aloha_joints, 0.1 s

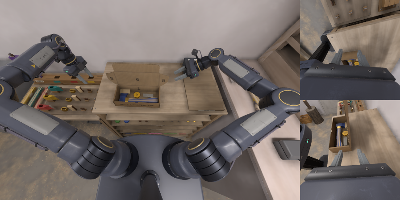R joints 52 58 72 86 -24 67 -71, 516 -155 179, -1 79 -62, 100 -4 -6, 46. L joints 53 41 56 72 141 -88 -108, 487 391 173, -8 -25 -97, 95 -32 0, 47. Torso joints 576. Base. Head 1 60. Camera 40 2 693, 50 1 -87, 2 -100 0
[0.928, 0.719, 0.981, 1.259, 2.456, -1.534, -1.877, 0.43, 0.902, 1.015, 1.262, 1.493, -0.426, 1.162, -1.248, 0.42, 0.576, 0.000, 0.000, 0.000, 0.016, 1.043]

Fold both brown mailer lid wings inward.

[0.741, 0.796, 0.933, 1.127, 2.439, -1.591, -1.715, 0.43, 0.889, 1.022, 1.251, 1.505, -0.432, 1.138, -1.239, 0.37, 0.576, 0.000, 0.000, 0.000, 0.016, 1.043]
